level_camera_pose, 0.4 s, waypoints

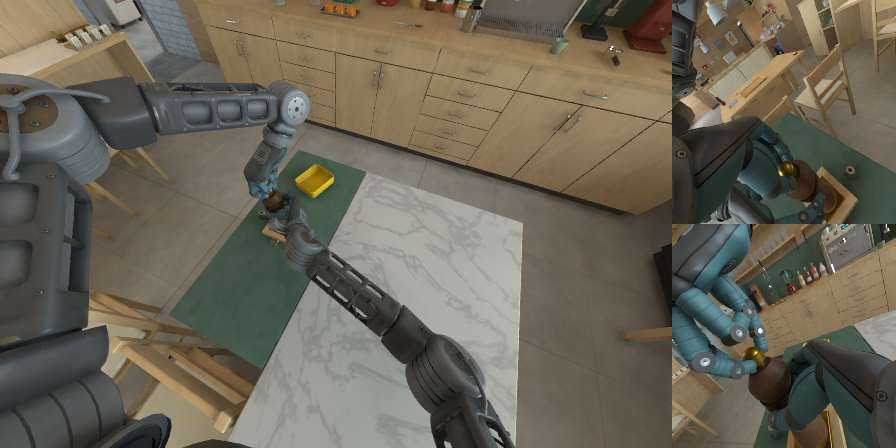R -180 545 389, -77 46 43, 49 1 87, 46, tips 15 15 125, 21 77 126, 4 77 125, -12 73 121. L -182 467 390, 0 100 1, 66 0 75, 17, tips 15 -30 124, 24 -62 126, 6 -62 125, -10 -40 59. Base. Head 25 59. Camera 676, 0 86 51, 100 0 0
R455636347423546543549501587046t500500500i500500500m500500500r500500500 L454617347500600501566500575017t500500500i500500500m500500500r500500500 B500500500 E500500

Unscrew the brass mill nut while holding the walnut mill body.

R455636347422545543549501587032t501517497i500490499m500495499r500498499 L455617347501600502545498589002t503481494i498511496m500508497r500498498 E498500
